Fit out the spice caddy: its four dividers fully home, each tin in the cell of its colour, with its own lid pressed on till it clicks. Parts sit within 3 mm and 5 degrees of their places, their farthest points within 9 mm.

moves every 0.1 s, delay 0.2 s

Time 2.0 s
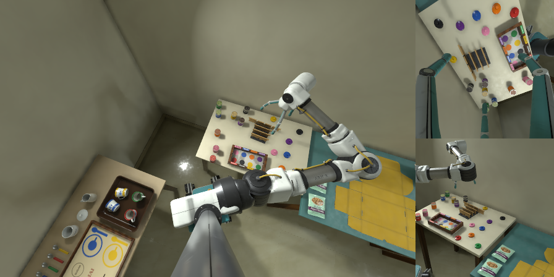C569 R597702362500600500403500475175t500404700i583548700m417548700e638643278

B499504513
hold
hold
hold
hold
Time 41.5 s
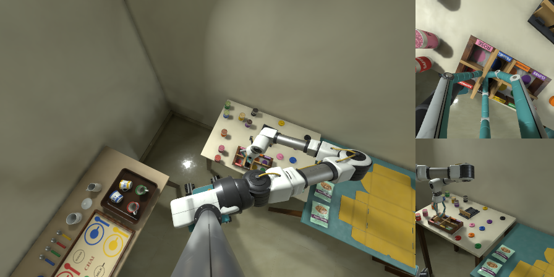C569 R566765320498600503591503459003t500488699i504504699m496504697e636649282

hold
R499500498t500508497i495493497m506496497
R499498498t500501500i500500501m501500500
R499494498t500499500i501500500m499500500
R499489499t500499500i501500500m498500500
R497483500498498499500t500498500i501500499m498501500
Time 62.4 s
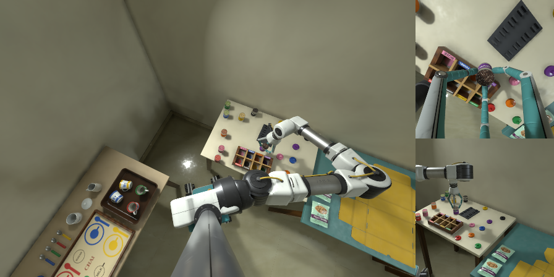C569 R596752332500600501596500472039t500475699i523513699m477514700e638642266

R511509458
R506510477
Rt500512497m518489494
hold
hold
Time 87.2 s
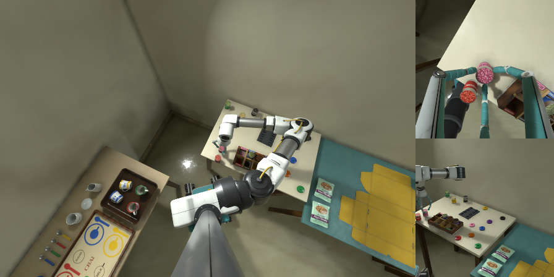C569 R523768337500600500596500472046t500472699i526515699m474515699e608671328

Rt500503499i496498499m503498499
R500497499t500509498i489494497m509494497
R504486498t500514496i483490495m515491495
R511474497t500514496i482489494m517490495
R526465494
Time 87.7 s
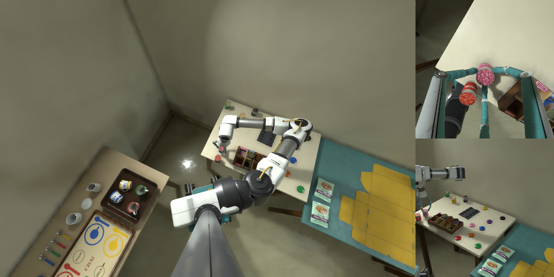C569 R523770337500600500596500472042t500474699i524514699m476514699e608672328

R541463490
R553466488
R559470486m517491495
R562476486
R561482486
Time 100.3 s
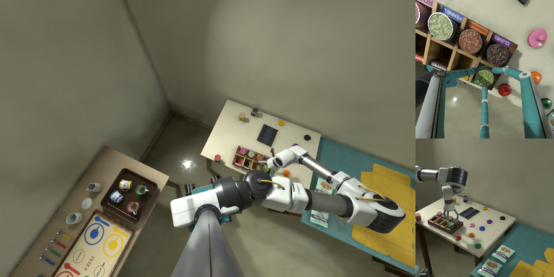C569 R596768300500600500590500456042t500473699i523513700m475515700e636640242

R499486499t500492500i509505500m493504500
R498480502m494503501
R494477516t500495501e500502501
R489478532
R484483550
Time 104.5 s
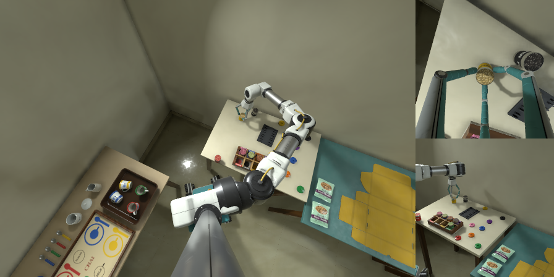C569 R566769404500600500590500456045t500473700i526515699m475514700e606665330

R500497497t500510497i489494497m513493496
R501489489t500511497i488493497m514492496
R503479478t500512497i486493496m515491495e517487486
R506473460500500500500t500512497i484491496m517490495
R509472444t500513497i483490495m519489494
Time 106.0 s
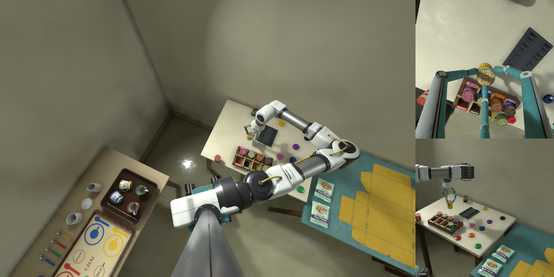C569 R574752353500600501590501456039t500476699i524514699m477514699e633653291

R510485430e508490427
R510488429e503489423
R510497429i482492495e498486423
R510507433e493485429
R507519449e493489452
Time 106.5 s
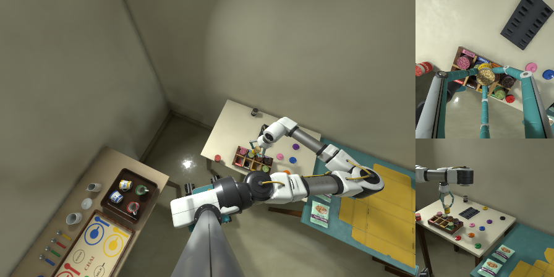C569 R579746327500600501590500456039t500476699i524514699m477514699e638648262

R504526468
R501522486
hold
R500503499
hold
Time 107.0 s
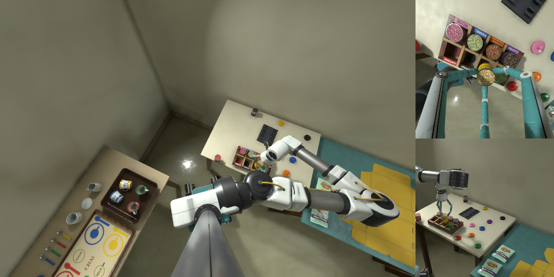C569 R583753305500600500590500456039t500477699i523514699m477514699e637645245

hold
hold
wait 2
R498500501
hold
hold
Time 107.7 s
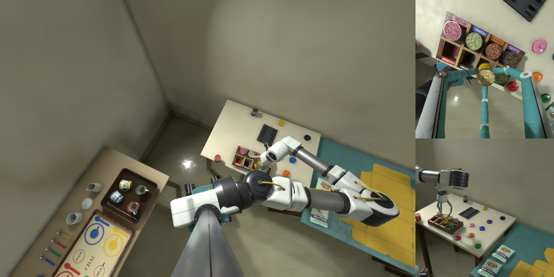C569 R583754305500600500590500456039t500477699i523514699m477514699e637644245

R498499501
hold
Rm519490494
hold
R498502500
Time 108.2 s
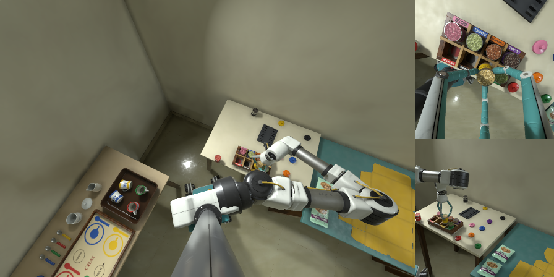C569 R582754305500600500590500456039t500477699i523514699m477514699e637645246

R497508500
R497516500t500507498i487494496m514493496
R498525500
R499528499m515493495
R498526499e501508517
R498520500t500509498i485493496m517492495
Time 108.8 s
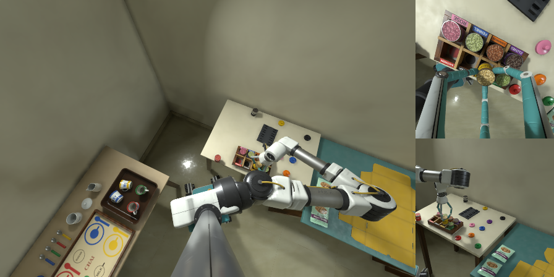C569 R582758306500600500590500456040t500476699i523515699m477514699e638645250

R499513500t500511497i484492495m518491494
R499507500t500512497i482491495m520490494
Ri482491494
hold
Rm519490494
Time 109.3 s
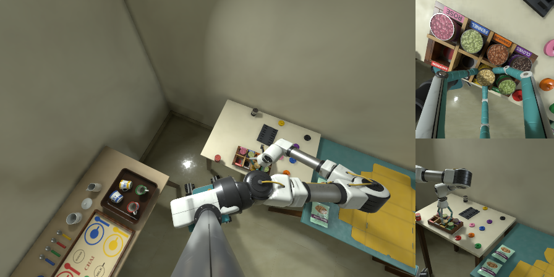C569 R582767306500600500590500456039t500476699i523514699m477514699e638648255

R499500499
hold
R499501499t500509498i486494497m515492496
Rt500503499i495498499m505497499
R499502499t500499500i501500500m499500500
R499501499t500499500i501500500m499501500
R499500499t500498500i501501500m499501500
R499497499t500497500i501501500m498501500
R499493499t500492500i505503500m495502500
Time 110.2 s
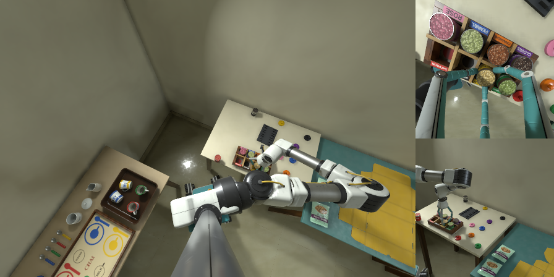C569 R582768306500600500590500456043t500475699i525515699m475515699e638648256

R499486500t500489500i509505500m493504500
R499480502500499499500i506503500m495503500
R500477514500494499500i502501500
R501478528500488500500m499500500e500501509
R504483546499480500500e502507524
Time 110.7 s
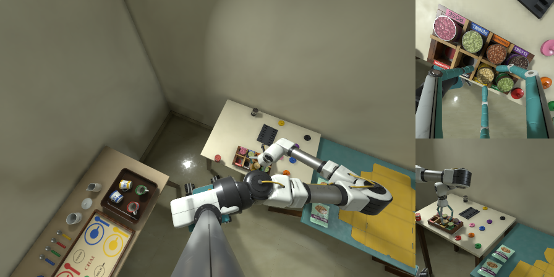C569 R582764306500600500590500456062t500463699i533519699m468519699e638647253

R505489557500476500500
R505494564500473500500
R505497565500472500500
R505499566500472500500
R506500565501472500500
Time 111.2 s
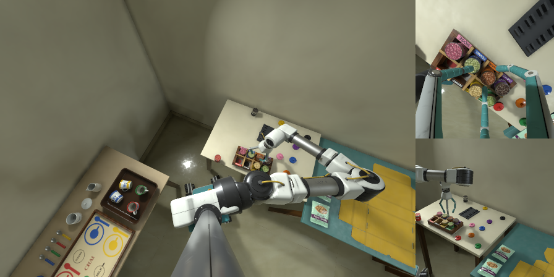C569 R584758326500600500599500485062t500463699i532519699m468519699e638649264

R506500565501472500500
R506499565501472500500
R506499565501472499500
R505499565501472499500
R506499564501471500500
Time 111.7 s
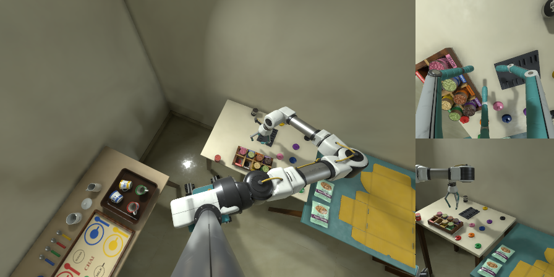C569 R587758354500600499597500526062t500463699i532519699m468519699e635652285

R506499564501471500500e481506545
R506499564501472500500e478506545
R506499564501472499500e475505546
R505499564501472500500e472507546
R506500564501471500500
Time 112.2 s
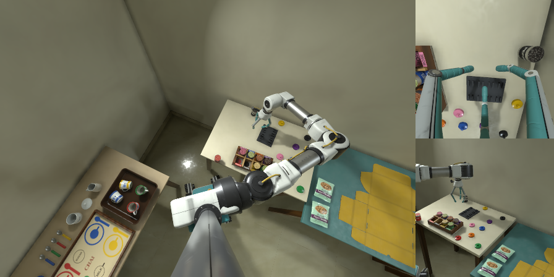C569 R590759381500600499578501562062t500463699i532519699m468519699e628656304

R506501564501472500500
R506503561501473499500
R504506551501477499500
R503509537502483499500
R502508520502490499500
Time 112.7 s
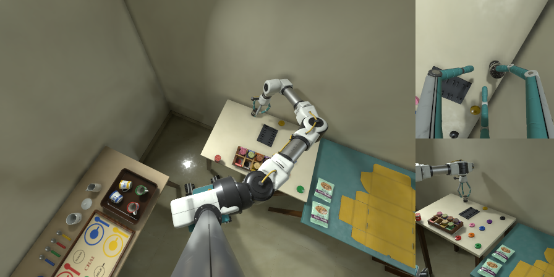C569 R592760408500600499547501588062t500463699i532519699m468519699e614659323

hold
R501500500500500500500
hold
hold
hold
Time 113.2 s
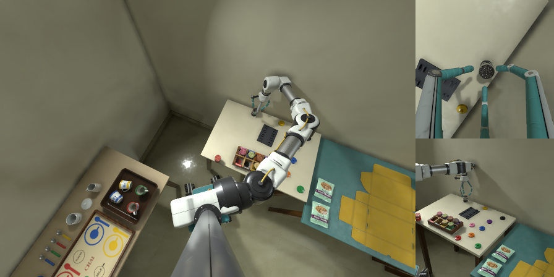C569 R593761414500600499539501592062t500463699i532519699m468519699e608661329

hold
R499499499503500499500
R499500499505500498500
R498500499507499497500
R497500499506499497500
R497500500505499498500
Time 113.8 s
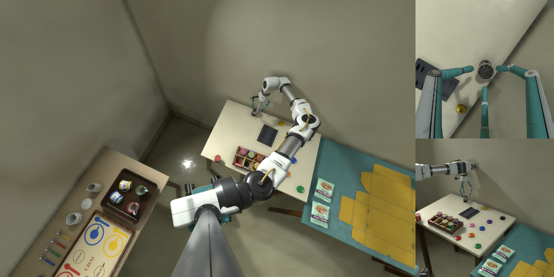C569 R593762414501600502539498592062t500463699i532519699m468519699e609661328

R497501500
hold
hold
hold
hold
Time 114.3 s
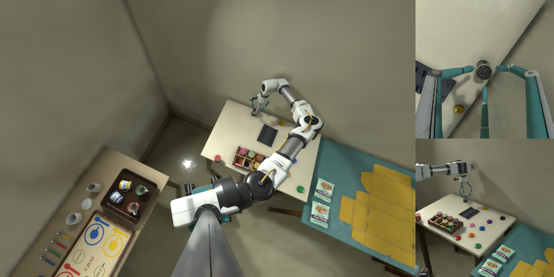C569 R592763415503600508538491592062t500463699i532519699m468519699e611661326

hold
R500497498
R500497497
hold
R499498497
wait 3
Re499506500
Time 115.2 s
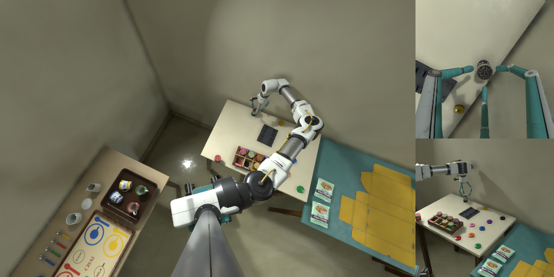C569 R593762414503600508538491592062t500463699i532519699m468519699e611661326

Re499512499
Re500518496
Re499519498
Re499520497
Re498520498
Re498520497
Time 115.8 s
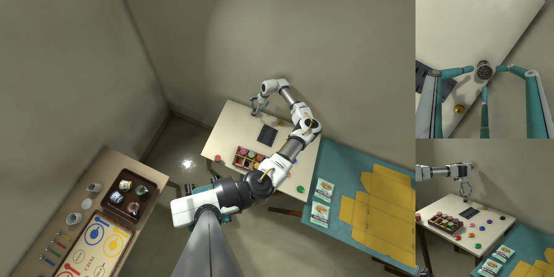C569 R593762414503600508538492592062t500463699i532519699m468519699e612665325

Re497520497
Re496521498
Re496521497
Re495521498
Re494522498
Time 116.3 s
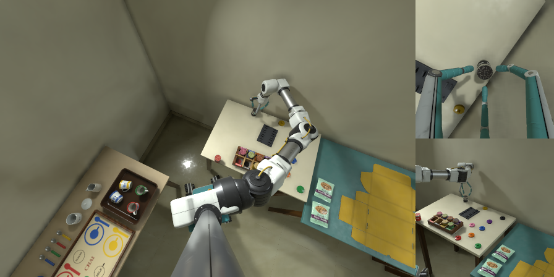C569 R592762415503600508538492592062t500463699i532519699m468519699e612672323

Re493522498
R499503499t500504500i497498500m504498500
R499509500500501499500
R499514500t500504500i496498500m504498500
R499516500t500504500i496498500m504497500e492512503
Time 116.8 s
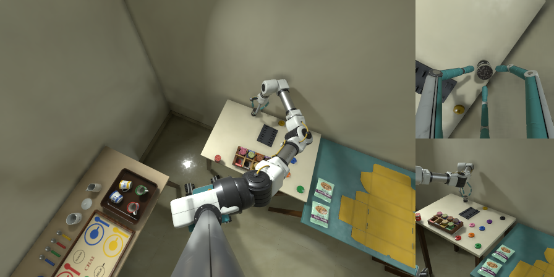C569 R593763415503600508538492592058t500465699i531518699m470518699e610681321

R499514499i496498500m504497500
R499509499t500504500i497498500m504498500
R499505499t500504500i497498500m504498500
R499502498i497498500m504498500
R499501498t500504500i497498500m504498500
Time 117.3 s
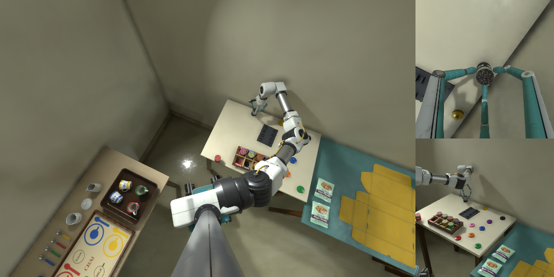C569 R592769415504600508539492592045t500471699i525515699m476514699e608684322

R499499498t500502500m504498499
R498492493t500506499i490494498m510494497
R496484485t500511497i483490495m516490495
R493476470t500513496i483490494m517490494
R489473454500499500500
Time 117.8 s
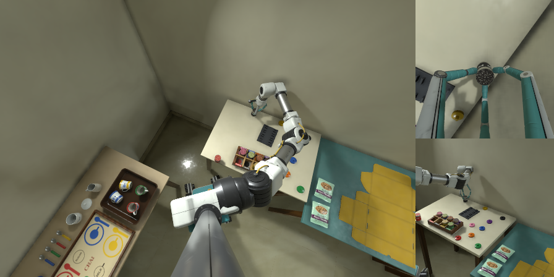C569 R592769414504600507539492592040t500473699i524514699m478513699e608684321

R486475441
R485479435500498500500i484490495
R484481433
R484482433499498501500
R483483433499498501500
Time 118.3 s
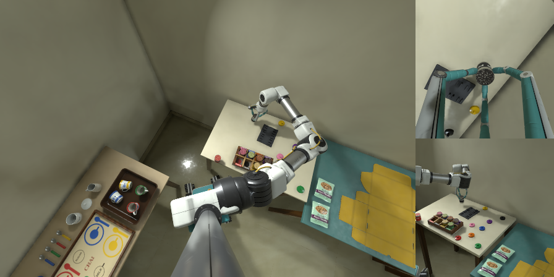C569 R588760394505600509538490592039t500474698i523514699m479513699e621676309

R484483433
R483483433499498501500
R484483433
R483484433
R484484433499499500500
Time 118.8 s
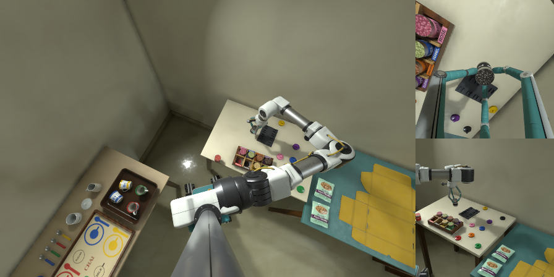C569 R581753367504600509535490593039t500474698i523514699m479513699e632658295

R484484433499498500500
R484484432
R483486432499498501500
R483488432
R484496433499498501500
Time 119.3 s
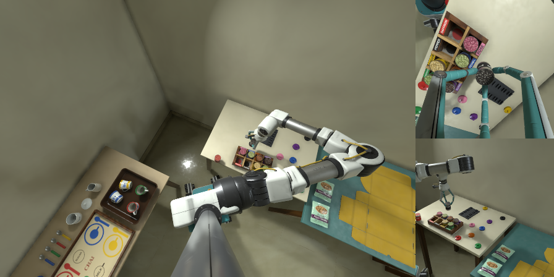C569 R575747339504600509533490594039t500474698i523514699m479513699e634637284

R485506436e498479484
R488516448e504504486
R492521467e509528485
R495523482e511538485
R497517491e507531489
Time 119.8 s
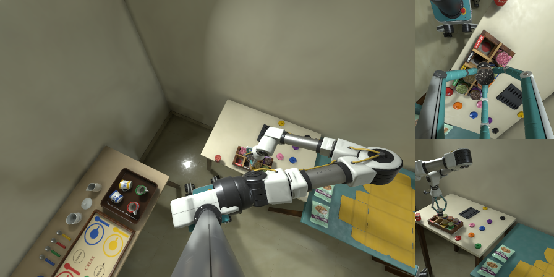C569 R570748314503600508531491595039t500474698i523514699m479513699e634626277

R497509496e504516494
Rm515490495e501505497
R498500499
hold
hold
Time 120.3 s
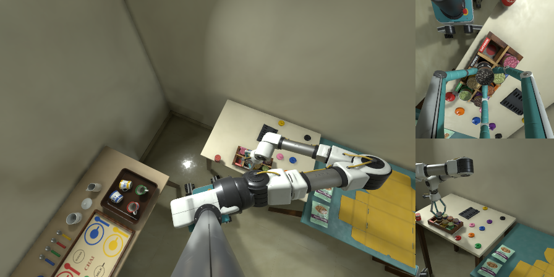C569 R569754311503600508531492595039t500474698i523514699m479513699e637637274

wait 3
R498499500
hold
hold
R498499499
hold
hold
R499504498500496500500
R499511498500492500500
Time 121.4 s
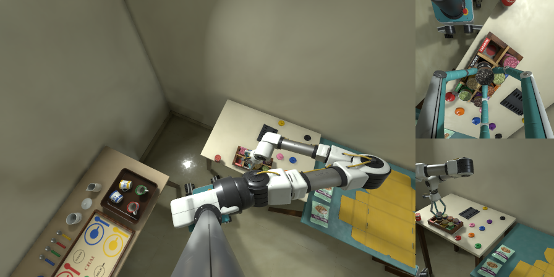C569 R569754311503600508531492595039t500474698i523514699m479512699e637638274

R499521498
R499527498
R499528499
R499524499
R499516499
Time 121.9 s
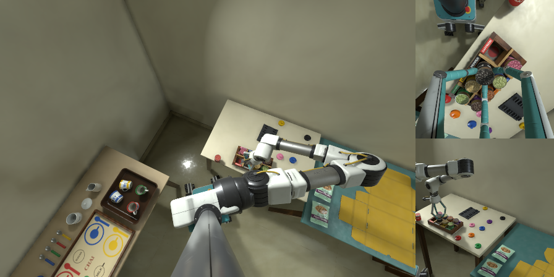C569 R569760310502600508525492597039t500474698i523514699m479512699e637640277

R499510499
R499504499
hold
hold
R499501499t500509498i488491496m512493496
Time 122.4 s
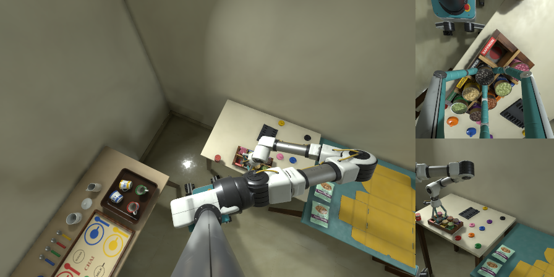C569 R569767310502600508525492597039t500474698i523514699m478512699e636645281

Rt500503499i496497499m504497499
Rt500499500i501500500m499500500
R499500499t500499500i501501500m499500500
R499497499t500498500i501501500m499501500
R498493499t500498500i502501500m498501500
R498486499t500494500i505502500m494504500e502492488
R496480499t500493501i506503500m492505500
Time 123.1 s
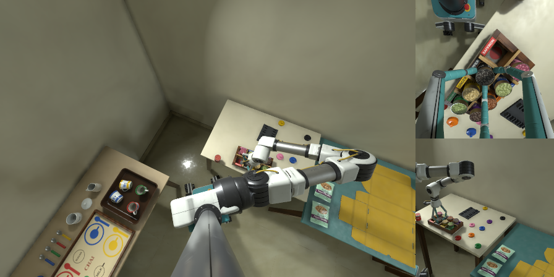C569 R569767310502600508525492597044t500472698i525515699m476514699e636645281

R486477501t500494501i505503500
R472479504499500500500
R455484507498499500500
R444490510498499500500t500499500
R438495510497500501500
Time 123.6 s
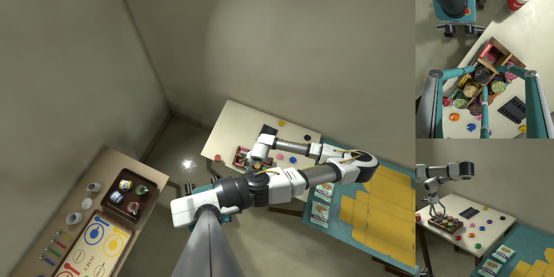C569 R563760311502600508525492597061t500464699i532519699m468519699e636644281

R435498511497500501500
R435500510497500501500
R435501511498500501500e454548561
R436502510498500501500
R439504509498500501500
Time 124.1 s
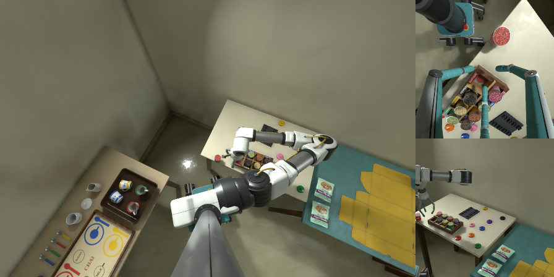C569 R538758315501600503524497597061t500463699i532519699m468519699e626668306

R450508507498500500500
R463510505
R479508502499500500500
R490504500500500501500
R497501499
